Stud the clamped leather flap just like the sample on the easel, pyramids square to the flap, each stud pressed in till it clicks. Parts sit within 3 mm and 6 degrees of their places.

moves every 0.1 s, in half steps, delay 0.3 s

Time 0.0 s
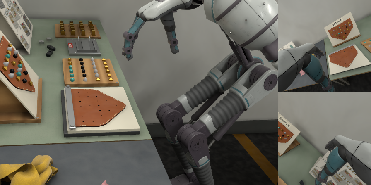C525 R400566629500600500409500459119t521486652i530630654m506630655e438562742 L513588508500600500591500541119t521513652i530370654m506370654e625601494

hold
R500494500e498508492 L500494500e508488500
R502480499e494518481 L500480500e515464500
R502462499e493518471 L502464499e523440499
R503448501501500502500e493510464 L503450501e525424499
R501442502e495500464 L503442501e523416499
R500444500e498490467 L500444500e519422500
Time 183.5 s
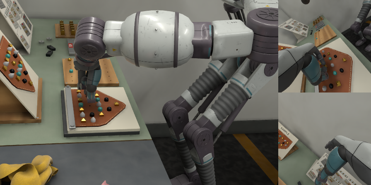C525 R400541629500600500409500459119t521486652i530630654m506630655e438562724 L470636519502600495531495405000t524458634i527431636m508444579e583567490

L499516503
L500512500
L500510500
L500508500
hold
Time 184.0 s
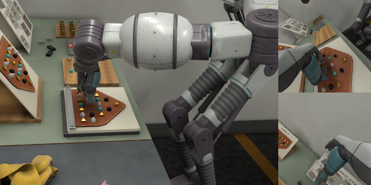C525 R400541629500600500409500459119t521486652i530630654m506630655e438562724 L469638519502600495531495405000t524458634i527431636m508444579e583568491

hold
hold
L500506500
L500514500
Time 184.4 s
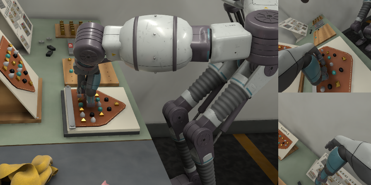C525 R400541629500600500409500459119t521486652i530630654m506630655e438562724 L470639519502600495531495405000t524458634i527431636m508444579e583568491

L500520500
L500522500
L500522500
hold
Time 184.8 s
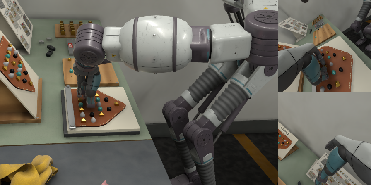C525 R400540629500600500409500459119t521486652i530630654m506630655e438562724 L469640519502600495531495405000t524458634i527431636m508444579e582569491

Lt500489496i501507498
Lt501490497i501508497
hold
L499512498t501495498i501504498
L499502498t500500499i500501500
L499492498t500501500i500499500
L500486500t500501500
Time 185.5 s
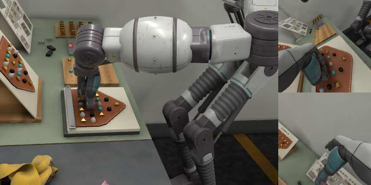C525 R400540629500600500409500459119t521486652i530630654m506630655e438562724 L469640519501600495531495405001t524459633i527432635m508444579e582569491

L502476499
L502466499t500501500i500497500m500501503e503484497
L505446496t500504500i499492500m500501507e505474494
L513428494t500508501i498489500m500500507e517468493
